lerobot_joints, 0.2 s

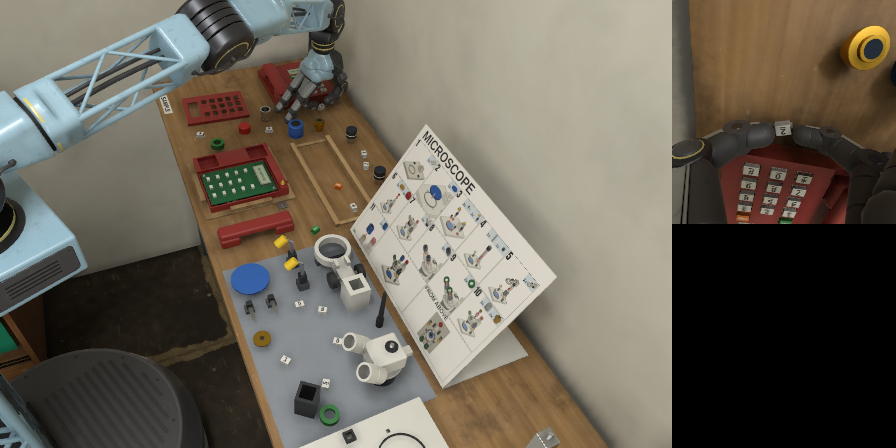R joints 1 80 34 39 -36 69 -147, 978 143 11, -1 0 -100, -98 22 1, 18, tips 0 -22 158, 30 125 157, 0 20 160, -30 122 159. Torso joints 493. Base. Camera 21 -802 933, 51 46 -72, 70 -71 5
{"j1.pos": 1.4, "j2.pos": 79.7, "j3.pos": 33.9, "j4.pos": 38.6, "j5.pos": -36.1, "j6.pos": 68.6, "j7.pos": -146.9, "grip.pos": 12, "thumb_x.pos": 0.0, "thumb_y.pos": -21.9, "thumb_z.pos": 157.7, "index_x.pos": 30.3, "index_y.pos": 124.5, "index_z.pos": 156.6, "middle_x.pos": 0.0, "middle_y.pos": 19.6, "middle_z.pos": 159.7, "ring_x.pos": -30.3, "ring_y.pos": 122.2, "ring_z.pos": 159.3, "t1.pos": 492.7, "forward.pos": 0.0, "left.pos": 0.0, "turn_left.pos": 0.0}

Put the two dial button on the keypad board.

{"j1.pos": 1.4, "j2.pos": 79.7, "j3.pos": 33.9, "j4.pos": 38.6, "j5.pos": -36.1, "j6.pos": 68.6, "j7.pos": -146.9, "grip.pos": 5, "thumb_x.pos": 0.0, "thumb_y.pos": -16.1, "thumb_z.pos": 157.6, "index_x.pos": 30.3, "index_y.pos": 124.6, "index_z.pos": 156.5, "middle_x.pos": 0.0, "middle_y.pos": 14.6, "middle_z.pos": 159.7, "ring_x.pos": -30.3, "ring_y.pos": 124.3, "ring_z.pos": 157.1, "t1.pos": 492.7, "forward.pos": 0.0, "left.pos": 0.0, "turn_left.pos": 0.0}
